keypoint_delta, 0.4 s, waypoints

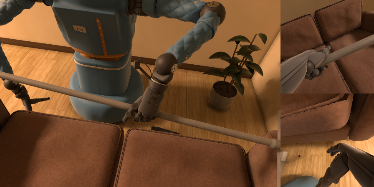R -494 1002 784, 78 55 29, -20 66 -72, 96, tips 17 -13 122, 29 106 123, 6 107 125, -18 107 121. L 30 625 468, -26 95 17, 13 -14 98, 0, tips 67 -95 78, 24 -40 78, 6 -36 67, -13 -37 61. Camera 1296, 5 73 68, 100 -6 0

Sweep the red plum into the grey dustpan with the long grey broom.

R500500500i500500500m500500500r500500500 L499483500506502499506502499t500500501i500499496m500495502r500498497
